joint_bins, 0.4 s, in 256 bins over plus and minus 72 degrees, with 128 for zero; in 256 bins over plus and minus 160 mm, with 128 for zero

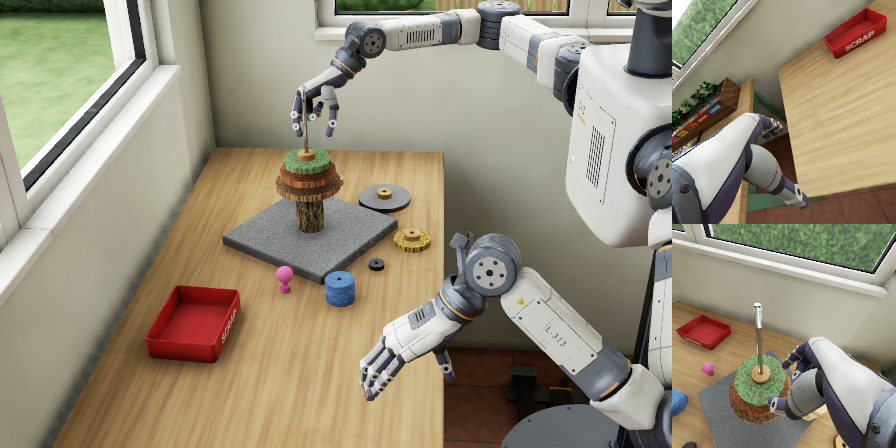R joints 87 81 -85 100 91 -48 40, 573 -390 237, 9 46 -88, 98 -20 -1, 30, tips 15 16 124, 15 78 125, 6 44 74, -10 40 66, -21 39 59. L joints 18 46 -3 126 41 -96 27, 492 320 162, 0 0 -100, -100 0 0, 96, tips 15 12 123, 21 -106 124, 4 -106 125, -13 -107 122, -28 -104 102. Torso joints 608. Base. Camera 658 1204 958, -7 -86 -51, -99 10 -3

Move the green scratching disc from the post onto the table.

128 122 122 130 117 133 142 72 128 133 128 128 123 128 128 128 128 128 128 128 128 128 128 129 128 128 128 128 128 128 255 128 128 128 128 128 128 128 128 128 128 128 128 128 128 128 127 128 128 128
